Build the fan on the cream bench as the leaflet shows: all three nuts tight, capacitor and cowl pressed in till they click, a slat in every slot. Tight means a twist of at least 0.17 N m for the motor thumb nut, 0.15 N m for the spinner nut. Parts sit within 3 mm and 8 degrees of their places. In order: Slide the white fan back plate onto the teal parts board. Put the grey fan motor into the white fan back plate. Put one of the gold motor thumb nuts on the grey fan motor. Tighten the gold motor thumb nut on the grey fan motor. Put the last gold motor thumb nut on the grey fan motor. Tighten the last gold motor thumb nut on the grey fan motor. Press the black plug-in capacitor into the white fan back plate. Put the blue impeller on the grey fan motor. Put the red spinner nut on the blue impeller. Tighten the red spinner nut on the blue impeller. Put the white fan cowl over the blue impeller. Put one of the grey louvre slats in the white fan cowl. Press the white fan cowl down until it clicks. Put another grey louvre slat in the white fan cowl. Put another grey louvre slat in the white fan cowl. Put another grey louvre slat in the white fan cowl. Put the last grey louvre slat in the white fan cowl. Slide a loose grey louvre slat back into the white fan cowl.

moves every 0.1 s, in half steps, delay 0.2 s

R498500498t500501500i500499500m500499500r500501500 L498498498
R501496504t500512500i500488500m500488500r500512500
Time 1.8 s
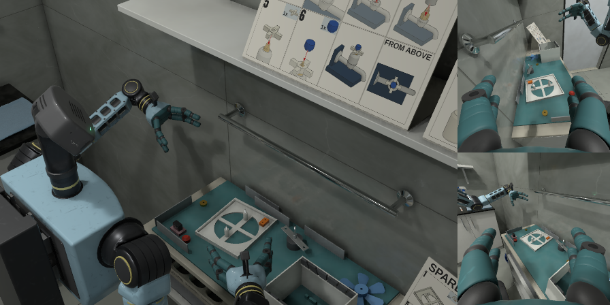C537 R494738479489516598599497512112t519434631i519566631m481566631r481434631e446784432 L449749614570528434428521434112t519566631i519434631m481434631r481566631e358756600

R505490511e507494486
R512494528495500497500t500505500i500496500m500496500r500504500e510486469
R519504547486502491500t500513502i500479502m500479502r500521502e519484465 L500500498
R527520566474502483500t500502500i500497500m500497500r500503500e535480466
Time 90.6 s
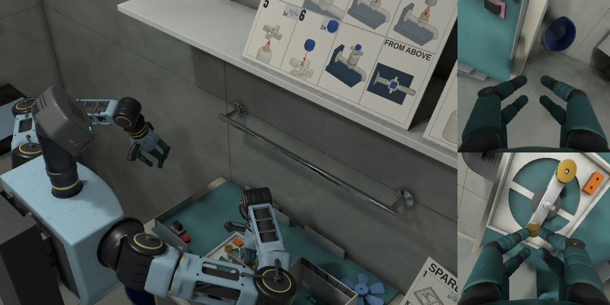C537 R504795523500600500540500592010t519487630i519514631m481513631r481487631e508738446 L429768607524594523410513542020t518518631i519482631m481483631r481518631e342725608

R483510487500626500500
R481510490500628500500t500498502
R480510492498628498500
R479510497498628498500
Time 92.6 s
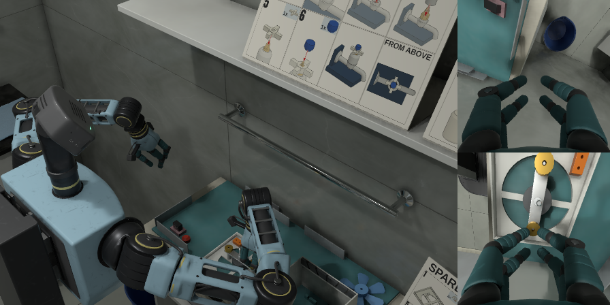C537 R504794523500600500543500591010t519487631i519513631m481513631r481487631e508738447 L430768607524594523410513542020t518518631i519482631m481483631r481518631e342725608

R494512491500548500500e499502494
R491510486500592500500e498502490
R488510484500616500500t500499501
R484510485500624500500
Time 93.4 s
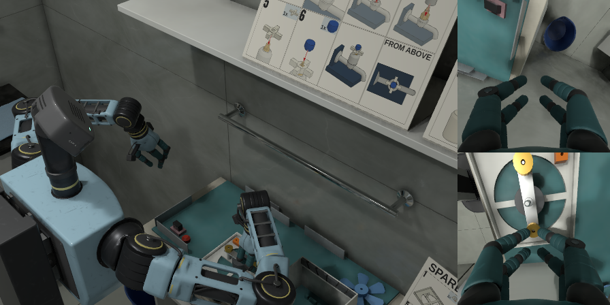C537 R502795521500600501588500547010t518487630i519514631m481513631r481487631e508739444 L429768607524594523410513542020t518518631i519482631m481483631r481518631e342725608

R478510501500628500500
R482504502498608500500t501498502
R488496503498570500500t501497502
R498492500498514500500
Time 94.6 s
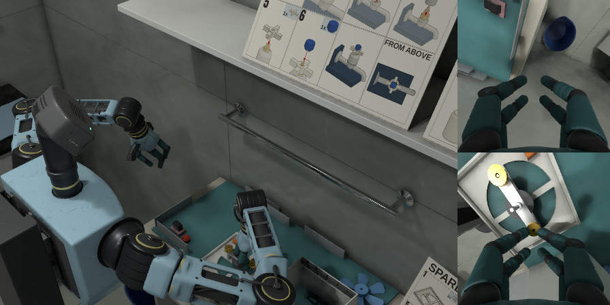C537 R502794521500600500591500541011t519486631i519513631m481513631r481487631e508739445 L430768607524594523410513542020t518518631i519482631m481483631r481518631e342725608

R509498514500374500500
R507504513500396500500
R504512507500434500500
R500516500502490500500
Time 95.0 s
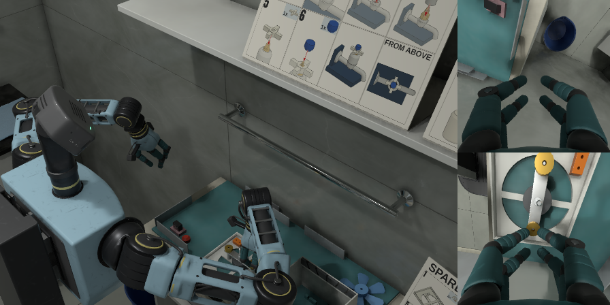C537 R504794523500600500542500591011t518486631i519513631m481513631r481487631e508738447 L430768607524594523410513542020t518518631i519482631m481483631r481518631e342725608

R494512491502548500500
R491510486500592500500
R488508482500616500500i500501500
R484508485498624500500t501500501
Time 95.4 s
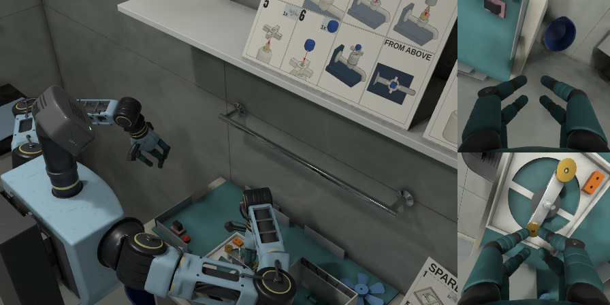C537 R504796523500600501539499592010t518487631i519513631m481513631r481487631e508738446 L429768607524594523410513542020t518518631i519482631m481483631r481518631e342725608

R482508485498626498500
R481508490498628498500
R480508494500628498500t501499501e497508497
R479508497500628500500e498506500
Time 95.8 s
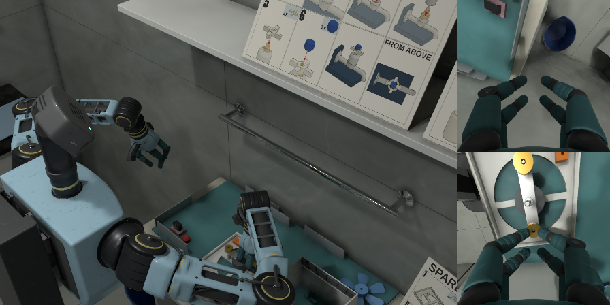C537 R502796521500600500588500547011t518487631i519514631m481513631r481487631e507740444 L429768607524594523410513542020t518518631i519482631m481483631r481518631e342725608

R480508500500628500500 Le498494500
R482508502498608500500i500499500
R488508503498570500500
Rt501498501
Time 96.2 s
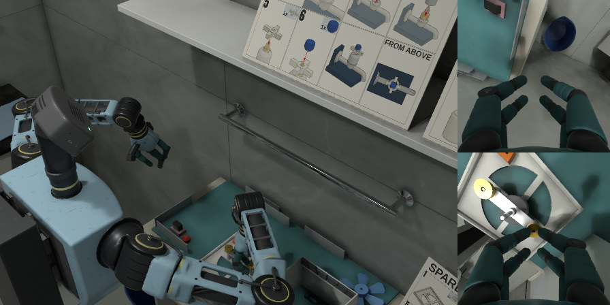C537 R499796520500600501598500478011t518487631i519514631m481513631r481487631e507740444 L429768607524594523410513542020t518518631i519482631m481483631r481518631e342724608

hold
hold
Rt501497501
R500506500i500499501
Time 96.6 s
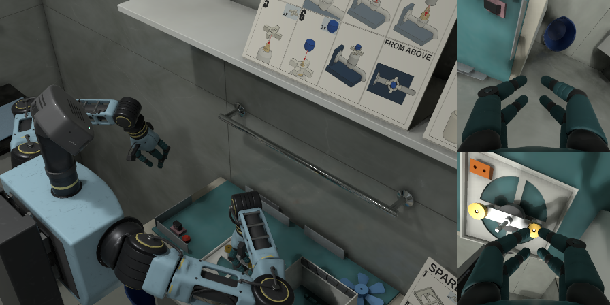C537 R498796521500600501591500458010t519487631i519514631m481513631r481487631e507741444 L429768607524594523410513542020t518518631i519482631m481483631r481518631e342724608

R500498500
R502490500500494500500
R505488497500460500500t500498501i500499500
R511490495500422500500t499500501
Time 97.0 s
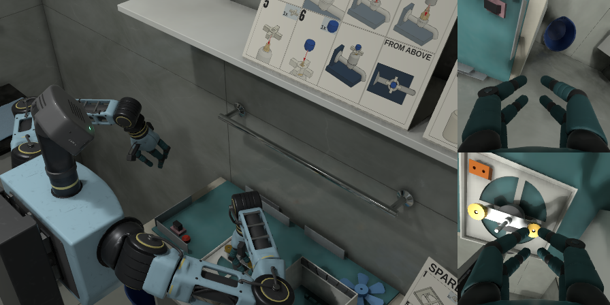C537 R498795521500600500591500458012t520485631i519514632m481513631r481487631e507741445 L430768607524594523410512542020t518518631i519482631m481483631r481518631e342724608

R515494495500394500500t499501500
R518498496500382500500t499502499i500501500
R519498502500378500500i500501500
R518500506500376498500
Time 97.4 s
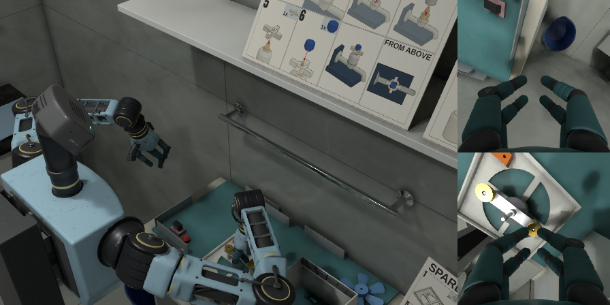C537 R500794520500600500600500507011t519486632i519513631m481513631r481487631e507739444 L429768607524594523410513542020t518518631i519482631m481483631r481518631e341724608

R516500509500374498500
R515500511500374500500
R511498514500374500500
R507500515500382500500
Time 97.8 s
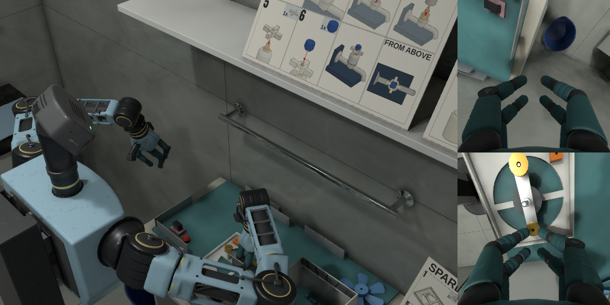C537 R503794522500600500571500571011t518486631i519514631m481513631r481487631e508738445 L430768607524594523410513542020t518518631i519482631m481483631r481518631e341724608

R505508511502414500500
R501516504500460500500
R497516495500520500500
R493510487500572500500
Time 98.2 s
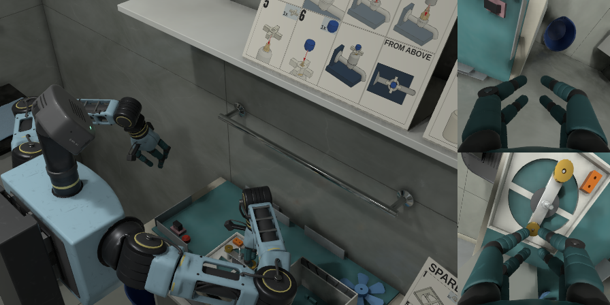C537 R505795524500600500526500597011t518487631i519514631m481513631r481487631e508737447 L430768607524594523410513542020t518518631i519482631m481483631r481518631e341724608

R490508484500606500500
R486508485500622500500t501499501
R484508485500626500500i500499499
R481508488500628498500
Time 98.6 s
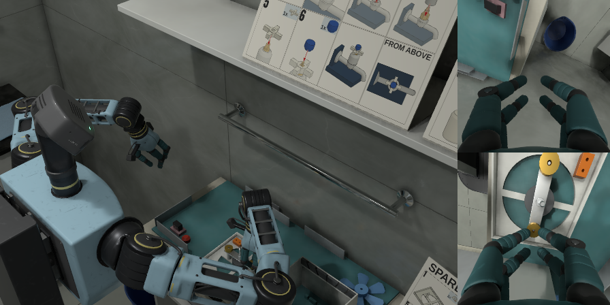C537 R503796522500600500567500574011t518487630i519514631m481513631r481487631e508738445 L429768607524594523410513542020t518518631i519482631m481483631r481518631e342724608

R480508492500628498500t501498501
R478508495500628498500t501498502
R479508498500628500500t501497502i500499500
R480506502498622500500
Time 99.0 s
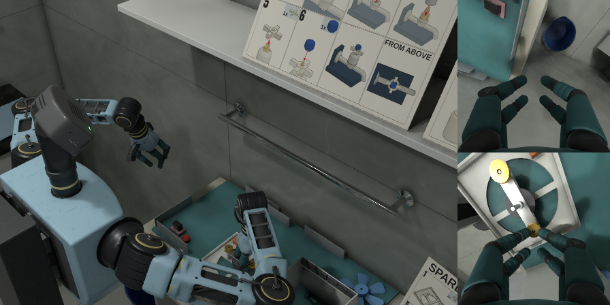C537 R500796520500600501599500513010t519488630i519514631m481513631r481487631e507740444 L429768607524594523410513542020t518518631i519482631m481483631r481518631e342724608

R486498503498588500500
R492492502498544500500i500498500
R502490500500482500500t500496502
R509492496500430500500i500500501
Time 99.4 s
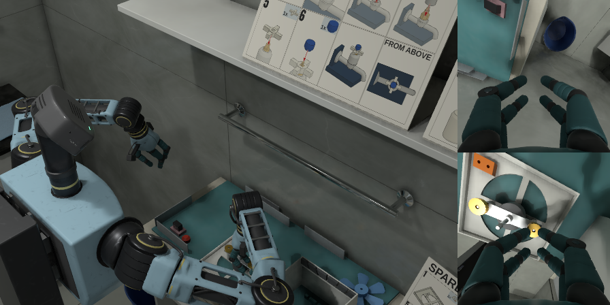C537 R498795521500600500592500461011t519486632i519513631m481513631r481487631e507742445 L430768607524594523410512542020t518518631i519482631m481483631r481518631e342724608

R515494495500396498500t500501499i500501500
R518496496500382498500
R519498502500378500500t500502499
R517500504500376500500
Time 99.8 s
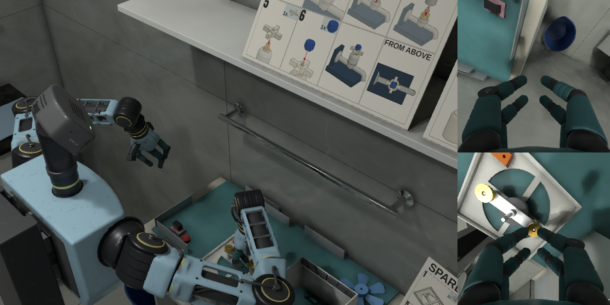C537 R500794520500600500600500507011t519486632i519513631m481513631r481487631e507740444 L429768607524594523410513542020t518518631i519482631m481483631r481518631e341724608

R516500509500374500500
R515498511500374500500
R513498513500374500500
R509500514500382500500
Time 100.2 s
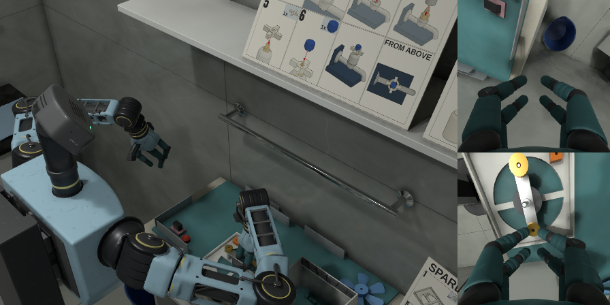C537 R503794522500600500571500570011t519486631i519514631m481513631r481487631e508739445 L430768607524594523410513542020t518518631i519482631m481483631r481518631e341724608

R505508511500414500500
R501516504500458500500
R497514495502520500500
R493510487502572500500
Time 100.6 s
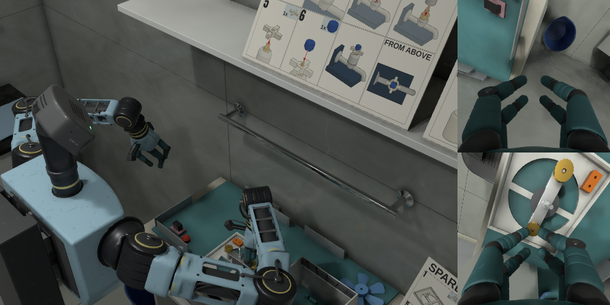C537 R504795524500600500526500597011t519487631i519514631m481513631r481487631e508738447 L430768607524594523410513542020t518518631i519482631m481483631r481518631e341724608

R490508484500606500500
R488508484500620500500
R485508487500626500500
R483508487500628498500t500498501
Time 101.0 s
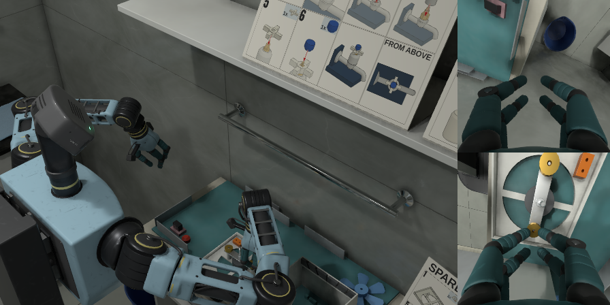C537 R503796522499600500567500575010t519487631i519514631m481513631r481487631e508739445 L429768607524594523410513542020t518518631i519482631m481483631r481518631e342724608

R479508490498628498500
R480508494498628498500
R479508498498628500500
R480508500500622500500i500499501
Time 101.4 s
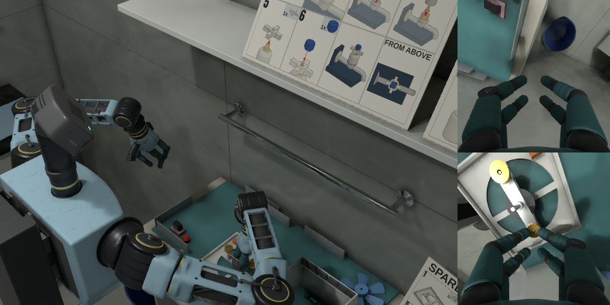C537 R500796520500600500599500513010t518488630i519514631m481513631r481487631e507741444 L429768607524594523410513542020t518518631i519482631m481483631r481518631e342724608

R486508501500590500500t500497501
hold
Ri500499500
hold
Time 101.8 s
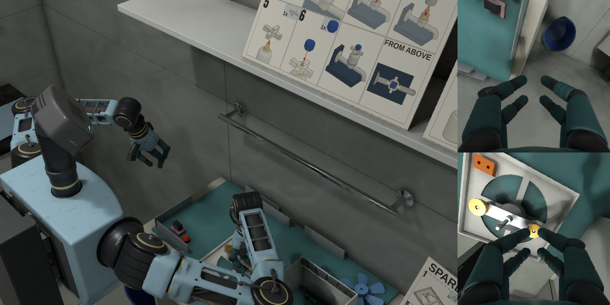C537 R498796521500600501592500460010t518487631i519513631m481513631r481487631e506742444 L429768607524594523410513542020t518518631i519482631m481483631r481518631e342724608

Rt501497502
R498508498498502500500
hold
R498508498
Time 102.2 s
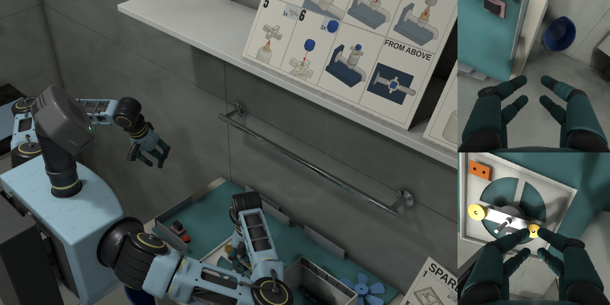C537 R498796521500600501591500458010t519487631i519513631m481513631r481487631e506742444 L429768607524594523410513542020t518518631i519482631m481483631r481518631e342724608

hold
R498502498t500496502
R498494498498500500500
R502488498498478500500
R507490496498440500500
